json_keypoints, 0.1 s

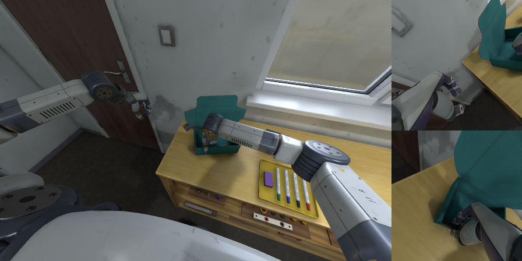R 499 80 54, -32 -6 -95, 93 18 -33, 0, tips 15 39 124, 23 51 125, 7 54 125, -10 43 56, -22 42 51. L 493 383 220, 0 0 -100, -99 17 0, 24, tips 15 -27 124, 23 -66 125, 6 -66 125, -10 -40 66, -22 -39 59. Base. Camera 125 22 629, 63 19 -75, 29 -96 0
{"right": {"points": [537.0, 87.4, 167.3, 489.3, 78.6, 57.1, 507.8, 82.3, 50.6], "thumb": [15.4, 38.6, 124.1], "index": [22.7, 51.4, 124.8], "middle": [7.5, 53.9, 124.6], "ring": [-10.2, 42.7, 56.0], "little": [-21.9, 41.7, 50.7]}, "left": {"points": [492.8, 382.7, 340.1, 470.9, 386.7, 220.2, 514.3, 379.2, 220.1], "thumb": [15.0, -27.1, 124.0], "index": [23.3, -66.5, 125.0], "middle": [5.8, -65.8, 124.9], "ring": [-9.9, -39.9, 66.5], "little": [-21.6, -38.7, 59.3]}, "base": [0.0, 0.0, 0.000]}

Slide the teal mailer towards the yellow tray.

{"right": {"points": [548.1, 84.4, 166.3, 499.6, 84.4, 56.1, 518.5, 84.7, 49.6], "thumb": [18.9, 57.5, 116.9], "index": [21.4, 45.3, 122.4], "middle": [5.9, 44.5, 119.9], "ring": [-10.6, 42.2, 55.8], "little": [-21.2, 41.0, 51.4]}, "left": {"points": [492.8, 382.8, 339.8, 470.8, 386.7, 219.9, 514.5, 379.1, 219.8], "thumb": [15.1, -26.9, 124.0], "index": [23.3, -66.6, 125.0], "middle": [5.8, -65.1, 124.9], "ring": [-9.9, -39.9, 66.6], "little": [-21.4, -38.8, 59.6]}}
